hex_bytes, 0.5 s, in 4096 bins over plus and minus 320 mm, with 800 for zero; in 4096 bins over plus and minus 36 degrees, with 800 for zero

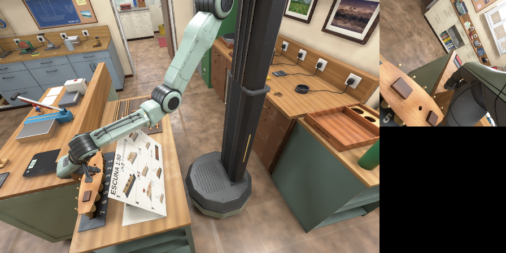R -511 630 406, -8 93 37, -98 0 -21, 69, tips 19 -4 149, 20 116 150, 8 53 90, -13 48 80. Base. Camera 796, -5 68 73, 100 7 0

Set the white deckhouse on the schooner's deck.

5E37198BC9087D2A678ED80283C8018017C08018008007F98008007F9800800800
